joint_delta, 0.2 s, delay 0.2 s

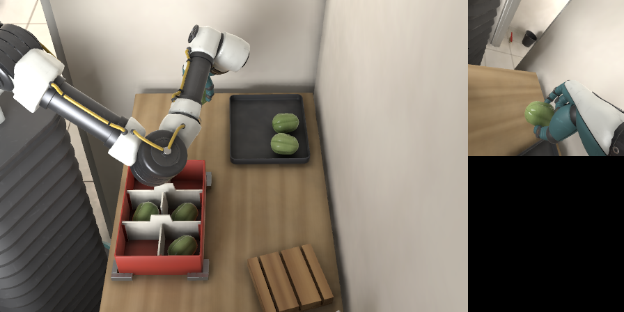R joints 7 56 109 92 -81 -59, 407 -334 145, 11 4 -99, 23 97 7, 30, tips 15 15 124, 15 75 126, 6 45 63, -10 42 56, -22 42 51. Torso joints 426. Base. Camera -517 -970 1140, 58 33 -74, 50 -87 0

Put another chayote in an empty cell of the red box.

R469514573551464449485t500514498i501487498m500499500r500500500l501500500 B500500500
